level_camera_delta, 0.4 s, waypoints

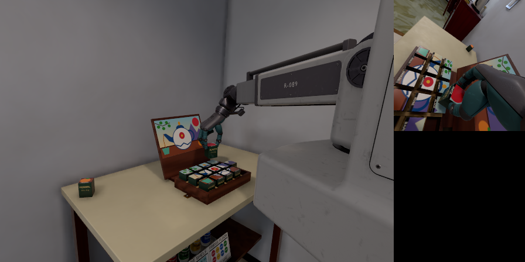R 66 255 874, 3 100 9, -92 7 -39, 37, tips 15 18 122, 24 70 123, 6 70 123, -8 28 64, -17 31 56. Base. Camera 390, 1 22 98, 100 -4 0

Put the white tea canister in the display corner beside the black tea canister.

R544510535502459500485t501511498i500495499m500494498r500500500l501500501
